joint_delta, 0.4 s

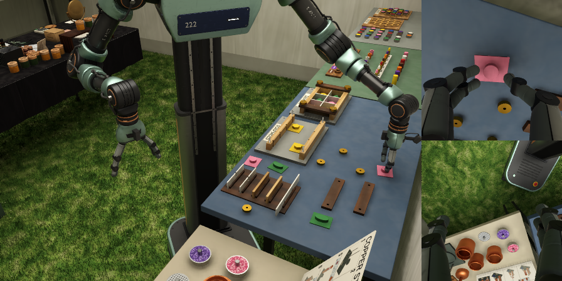R joints -28 33 132 29 -98 -91, 270 -309 192, 0 0 -100, -38 92 0, 126, tips 0 -75 146, 12 74 147, -12 74 147. L joints 5 38 57 39 -70 124, 372 562 42, -3 2 -100, 82 -57 -4, 35, tips 0 27 146, 12 -26 146, -12 -25 146. Torso joints 931. Base. Camera 1248 -338 881, -81 22 -55, 29 96 -4

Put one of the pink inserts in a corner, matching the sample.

Rm500500500 L532476429481536468481t500490499i500507500m500508500 B500500500
